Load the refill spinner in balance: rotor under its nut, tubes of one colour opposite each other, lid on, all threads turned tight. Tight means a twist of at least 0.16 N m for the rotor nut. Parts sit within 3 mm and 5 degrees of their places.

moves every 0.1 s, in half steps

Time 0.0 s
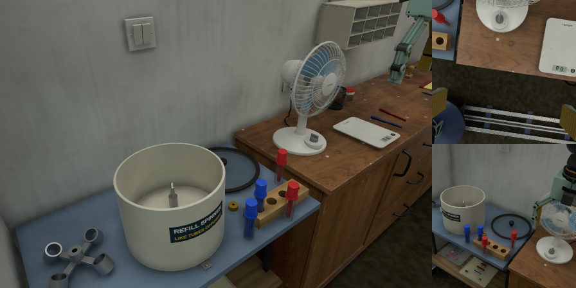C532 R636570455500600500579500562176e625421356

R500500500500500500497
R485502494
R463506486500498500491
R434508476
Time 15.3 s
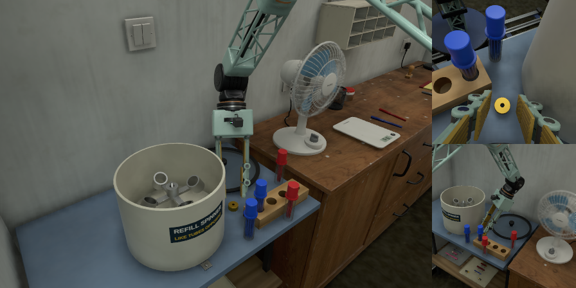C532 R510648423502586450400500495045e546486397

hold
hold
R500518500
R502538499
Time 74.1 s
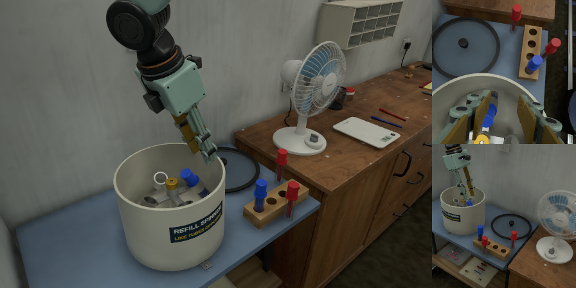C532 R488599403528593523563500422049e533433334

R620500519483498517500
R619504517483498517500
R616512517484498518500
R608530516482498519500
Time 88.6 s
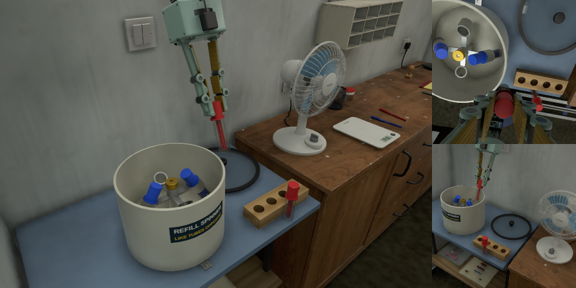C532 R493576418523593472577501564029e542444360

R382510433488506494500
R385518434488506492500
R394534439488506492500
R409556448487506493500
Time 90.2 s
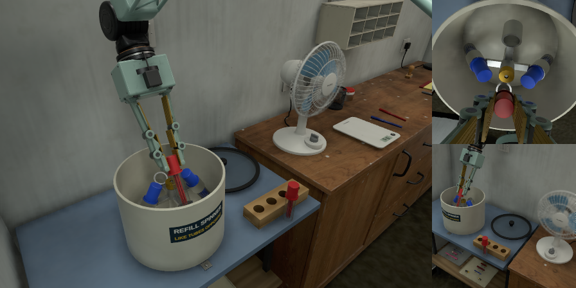C532 R469602397530586460580500560029e517467362

R515540480
R516544479
R514544479
R514544479
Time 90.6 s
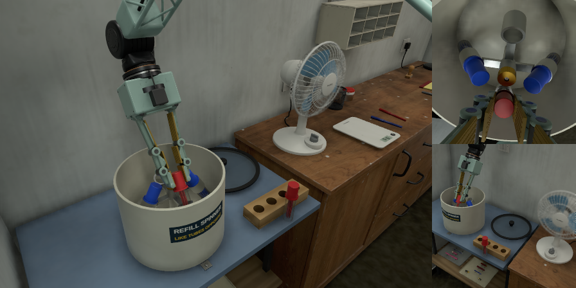C532 R473612392530586459580500560029e516468362

R514544479
R513538482
R510528487
R507514492
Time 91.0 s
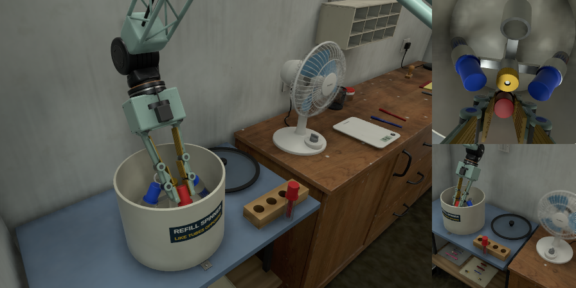C532 R475619389530586460580500560029e515469362

hold
hold
hold
R500502500500500500516
hold
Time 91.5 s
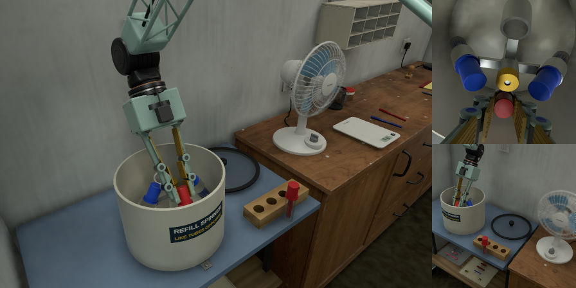C532 R476619389530587460580500560030e515469362

hold
hold
hold
hold
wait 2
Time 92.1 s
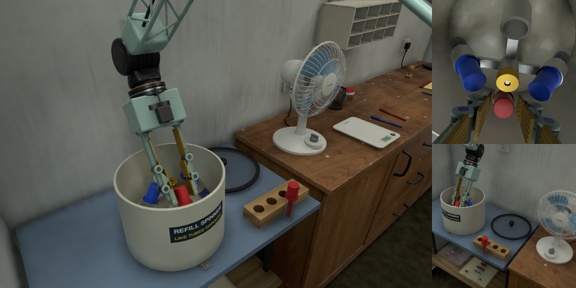C532 R476620389530587460580500560046e515469362

R492478509
R487454518500500500503
R483426524
R492416525
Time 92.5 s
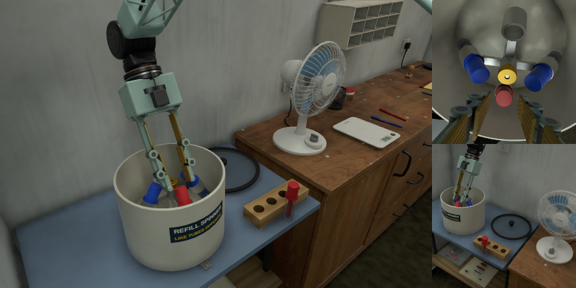C532 R473609393530587460580500560049e517466361

R536426525500498500500
R587446525
R621470526
R627484526
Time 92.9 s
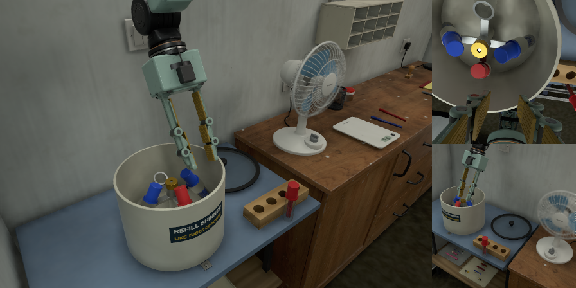C532 R491599398529587461580501560049e528455361

R629494527
R631496528
R631498528499498496500
R628500528
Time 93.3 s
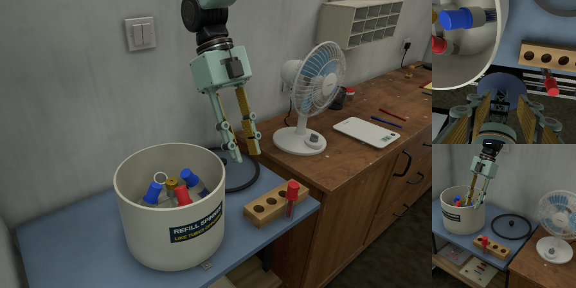C532 R518599403529587460580502560049e543448365

R629506527
R629514527502496496500
R625530528
R611546523
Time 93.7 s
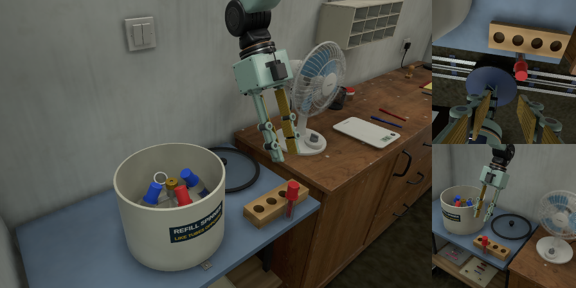C532 R541602408529587460579502561049e557444370

R572572516
R529586507
R504576502
R500550500
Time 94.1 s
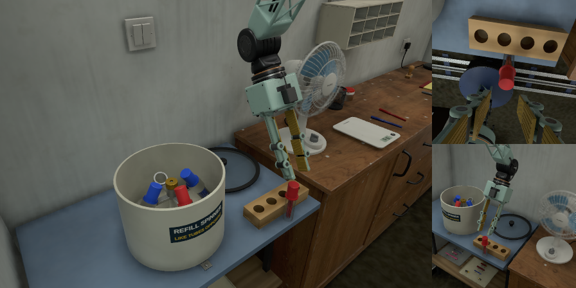C532 R551618410531586459579501561049e559452379

R499524498503498500500
hold
R500500500
hold
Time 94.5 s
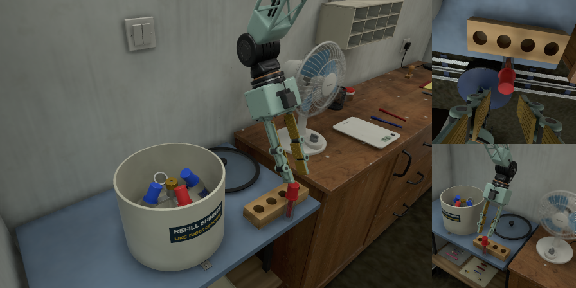C532 R550620410531586460579501562049e557454380

R500504500
R500518500
R501534502
R501544502
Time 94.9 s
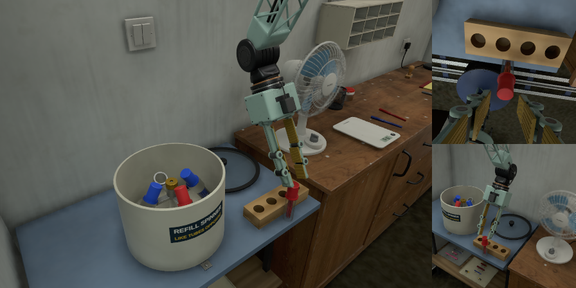C532 R550625410531586460579500562049e557456381

R502546499
R500542500
R500534500
R500518500
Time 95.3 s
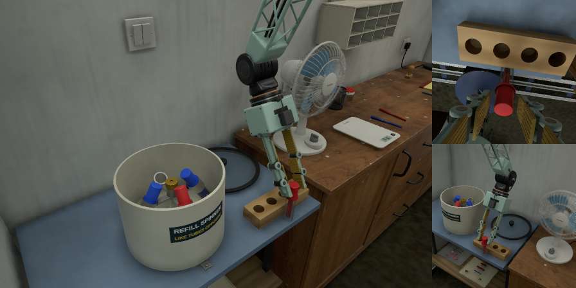C532 R551633410531586460579501562049e555462385

hold
hold
R500500500501500502460
R500500500500500500460
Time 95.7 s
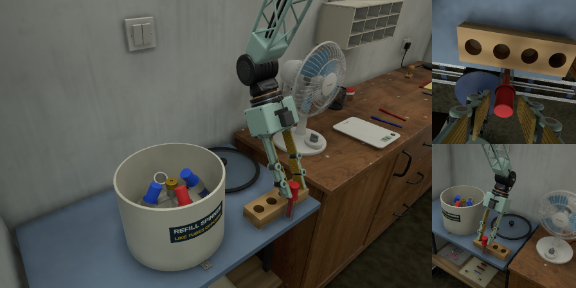C532 R551633410530587460579501562049e555462385

R500500500500500500460
hold
R500500500500500500460
hold
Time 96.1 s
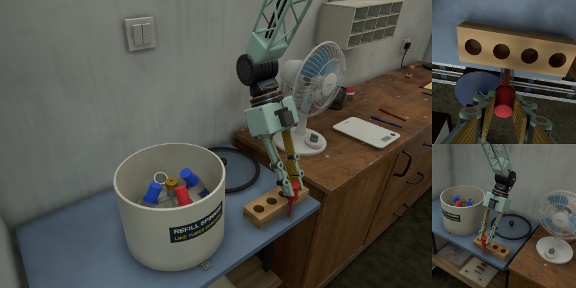C532 R551633410531587460579501562030e555462385

hold
hold
R500476500
R500446500503500500500
R500412500505500503500
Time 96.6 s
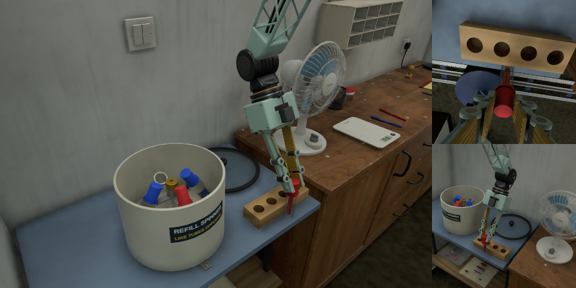C532 R551628410530587461579500562029e556458383

R499392498507500505500
R493376498508500507500
R485376497509500508500
R468380495509502508500
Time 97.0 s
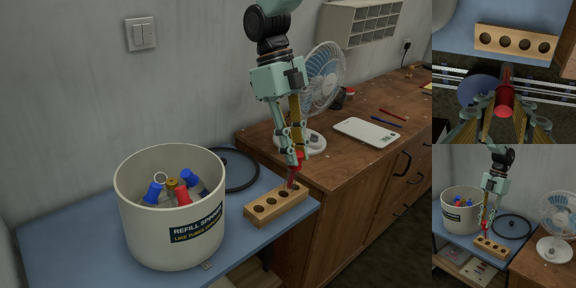C532 R549604410525592469578500562029e564438367

R451386491509502508500
R432398486510500510500
R414414482510500510500
R394436480510502510500
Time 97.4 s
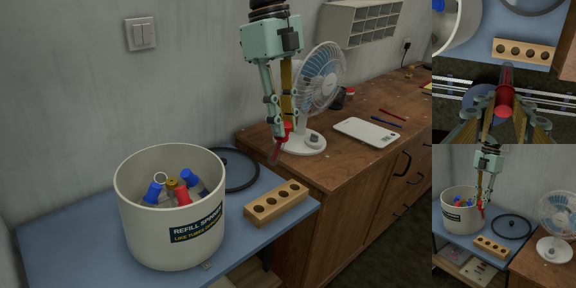C532 R536582407519596477579499562029e566425349

R382456477510502510500
R377476476510502512500
R375490475510502512500
R373500477510500512500
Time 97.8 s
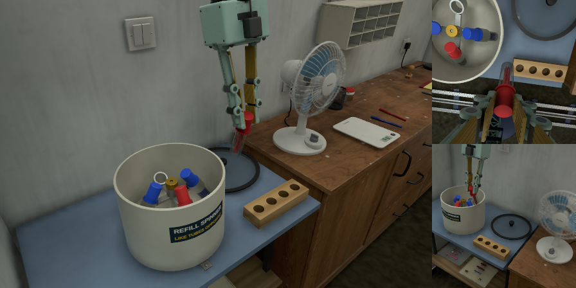C532 R511575402514598485579498561029e558422340

R372504475510500512500
R372508472510500512500
R375516475511502514500
R384538478511502514500
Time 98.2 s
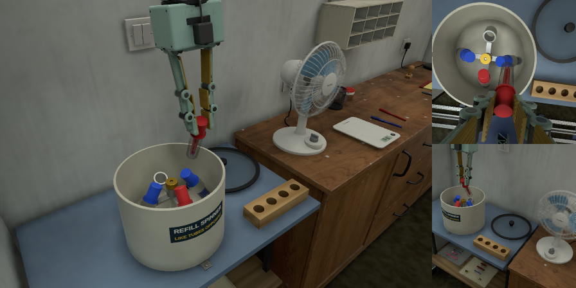C532 R488576397509599492579498561029e547425335

R402558484513500516500
R436578497510500515500
R469584510506500511500
R485570517
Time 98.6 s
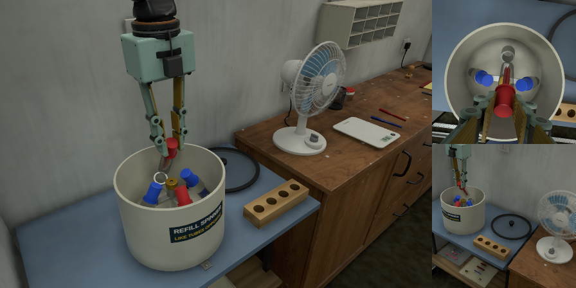C532 R471589395503600499580499560029e537431336

R491546515
R495522509503500503500
hold
hold
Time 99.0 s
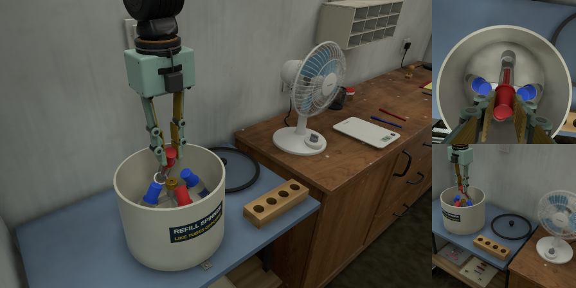C532 R469597397500600499580500561029e535434339

hold
R497508505
R492514509
R492520512
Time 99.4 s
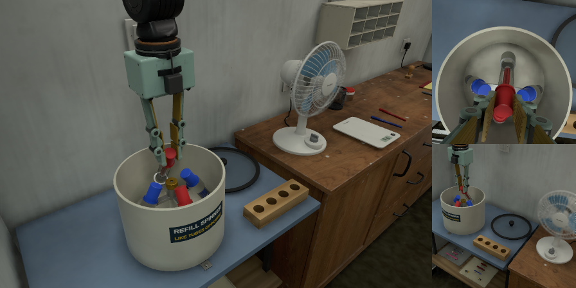C532 R468598398500600500580500561029e534435340

R492522512
R490530516
R487542518
R484546521
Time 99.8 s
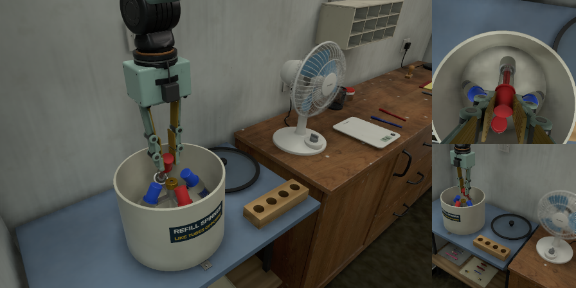C532 R466605402500600500580500561029e531440344

R485546523
R485546523
R485546523
R487538518
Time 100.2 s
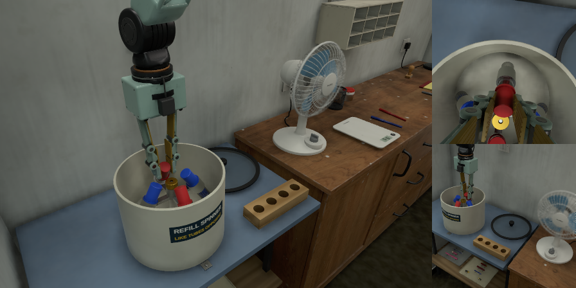C532 R463614406501600499580500561029e525448349

R490528513
R495514507
hold
R500500500
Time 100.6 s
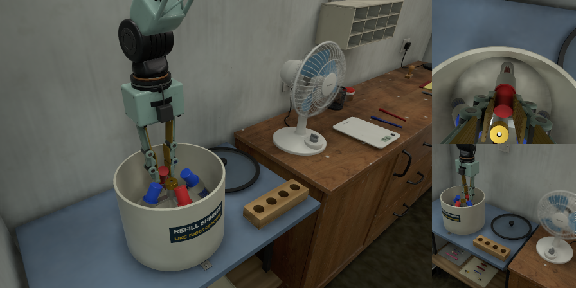C532 R461618408500600500580500561029e524451351

hold
R500500500500500500516
hold
hold
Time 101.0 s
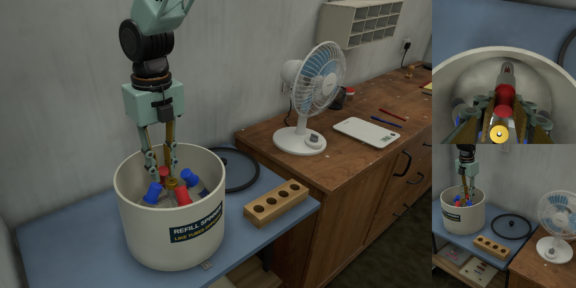C532 R461618408500600500580500561035e524451351

hold
hold
hold
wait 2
R500478500500500500503
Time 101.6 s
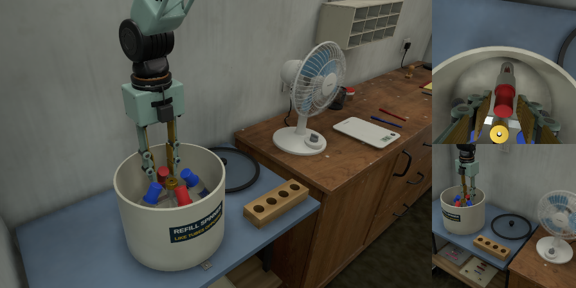C532 R461618408500600500580500561046e524451351

R500452500500500500506
R500422500
R506414508
R528434541
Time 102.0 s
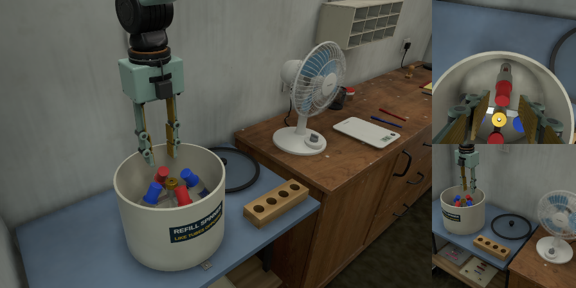C532 R462602409499600501580500561052e529444347

R554462580
R566486604
R571494607
R571498607
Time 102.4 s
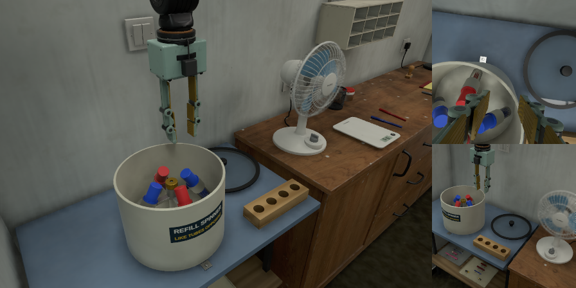C532 R476599430499600499580501561052e537444356

R573504606
R571506604
R570514606
R567532602
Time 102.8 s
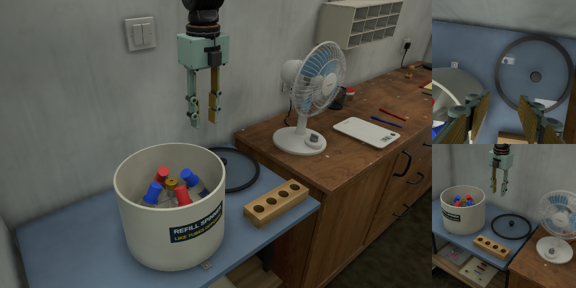C532 R490600452499600499580501561052e545450369

R565548597
R557570583
R545590569
R531610547
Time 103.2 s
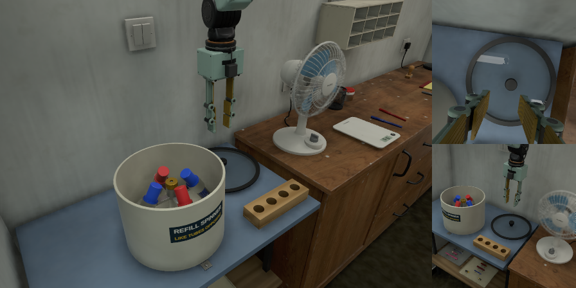C532 R501616469500600498580502561052e549463383

R518616529
R507612512
R501598502
R499570496
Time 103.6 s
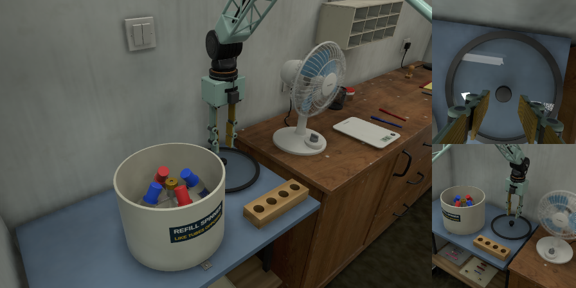C532 R503638471500600498580501561052e547477392

R497546497
R499522498
hold
hold
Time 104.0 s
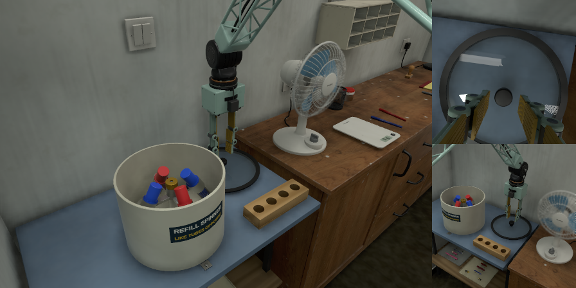C532 R503642471500600500580500561052e546480393

R497500500
hold
hold
R502514499
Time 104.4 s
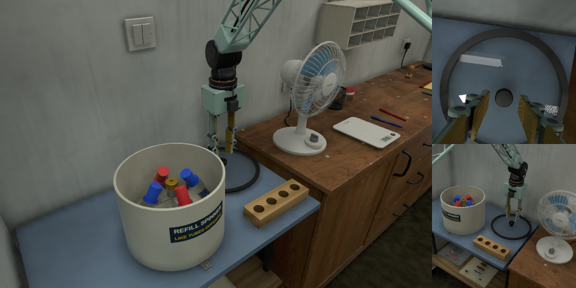C532 R503642471500600500580500561052e546480393

R502530499
R502542499
R502542499
R502536499
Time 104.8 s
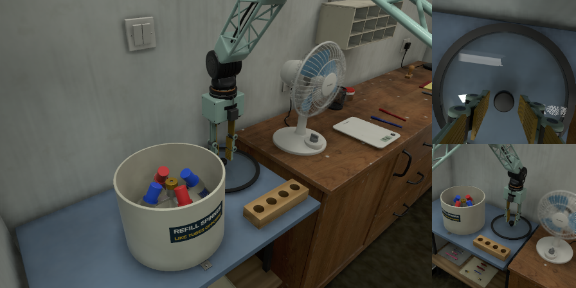C532 R503651471500600500580500561052e545484395

R500528500
R500514497
R499506498
R500500500
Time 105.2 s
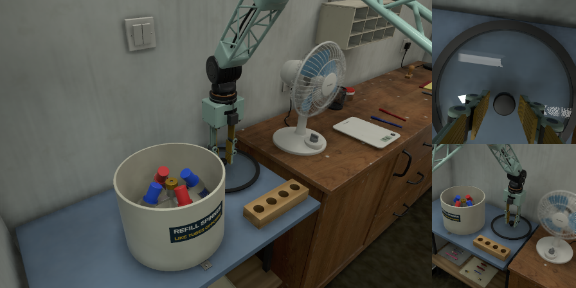C532 R503653470500600500580500561052e544486396

R500500500500500500460
R500500500500500500460
R500500500500500500460
hold
R500500500500500500460
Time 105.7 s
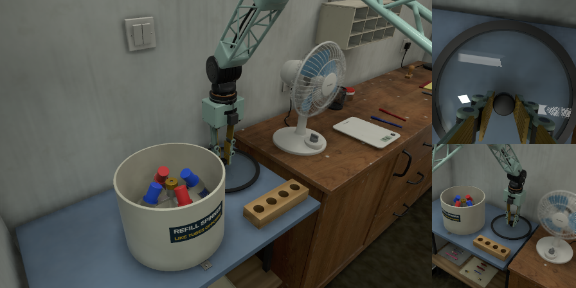C532 R503653470500600500580500561035e544486396

R500500500
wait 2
R498480494
R494458487
R493432482
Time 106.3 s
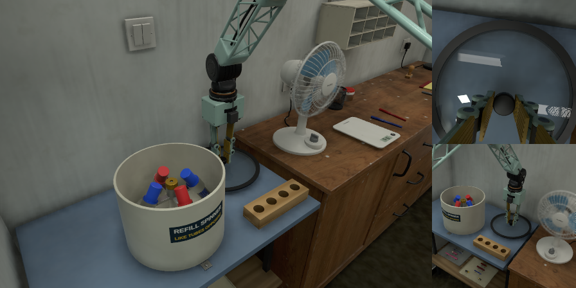C532 R503650469500600500580500561034e544483394

R493416485
R497398490
R498382494
R499374498
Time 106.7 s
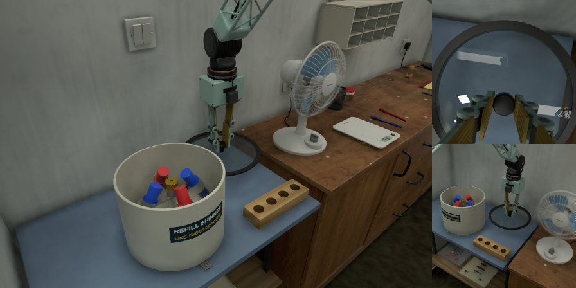C532 R502630467500600501580500561034e547469387

R500370500
R500372500
R495376491
R481396461
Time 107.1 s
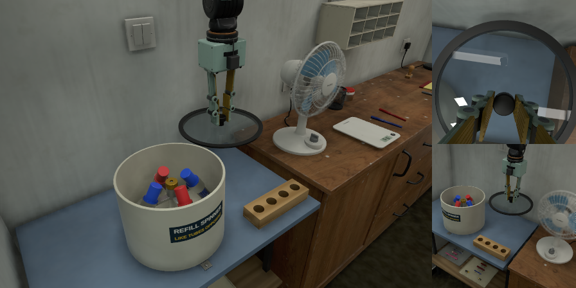C532 R501603466499600501580500561034e551456378

R465422428
R452458402
R446484389
R444498386
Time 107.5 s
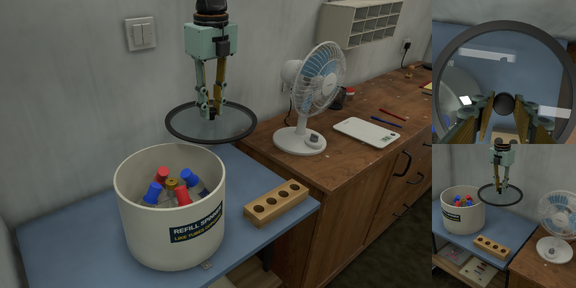C532 R492593447500600502580499560034e549444364

R444498386
R447496386
R447498386
R445498387
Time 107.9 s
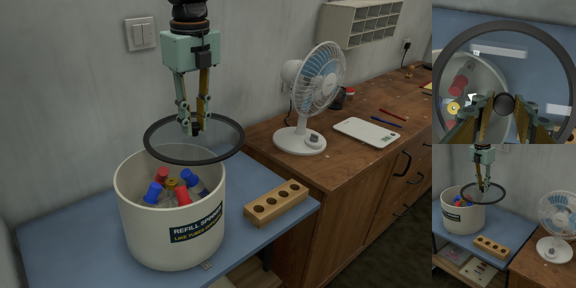C532 R481593423500600502580499560034e543437351

R445498387
R451502398
R459506415
R472516443
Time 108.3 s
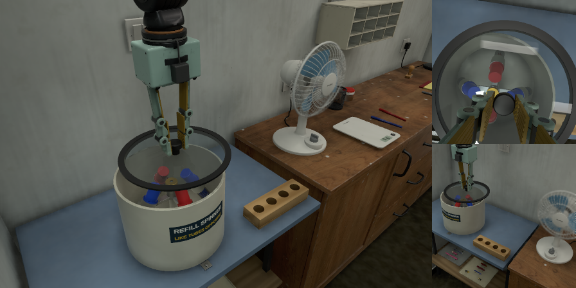C532 R471594402500600502580499560034e537433339

R483520470
R494514489
hold
R500498500
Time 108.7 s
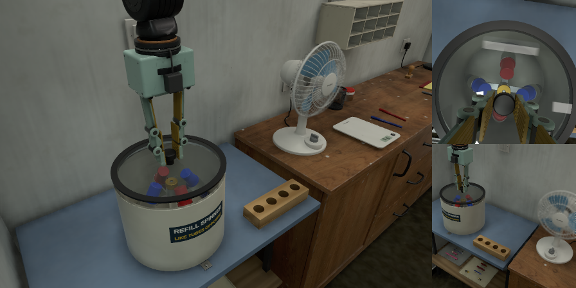C532 R469597398500600500580500561034e535434339

hold
R500502500
R500508500
R500518500
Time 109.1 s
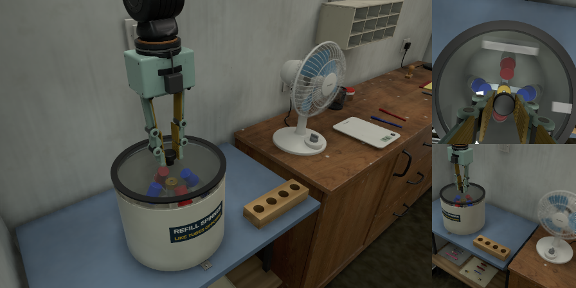C532 R469597398500600500580500561034e535434339

R500520500
R500518500
R500512500
R498512501
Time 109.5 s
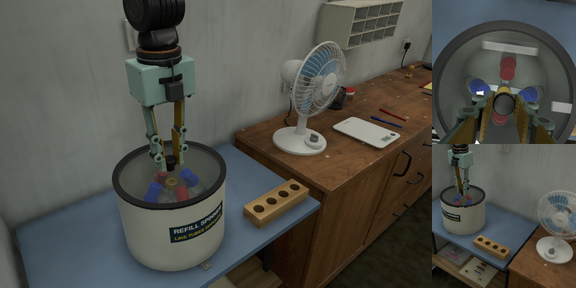C532 R469601398500600500580500561034e533436340

hold
R500504500
hold
hold
R500498500
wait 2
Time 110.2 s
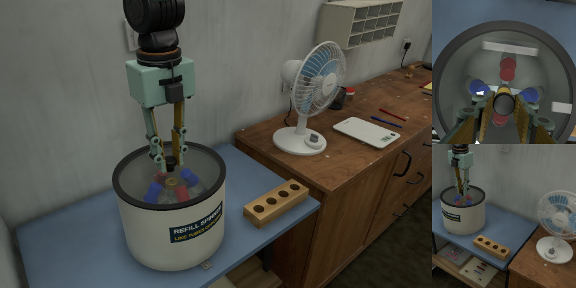C532 R469602398500600500580500561034e533437341

hold
R500500500500500500515
hold
hold
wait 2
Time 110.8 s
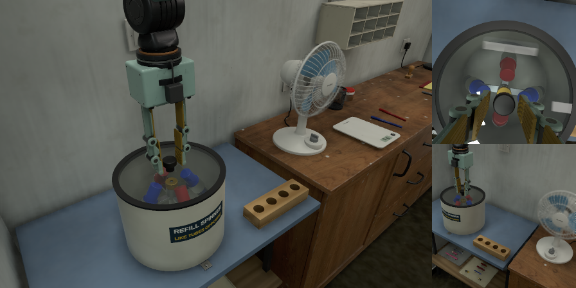C532 R469602398500600500580500561050e533437341

hold
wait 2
R500480500
R503454497
R511420488
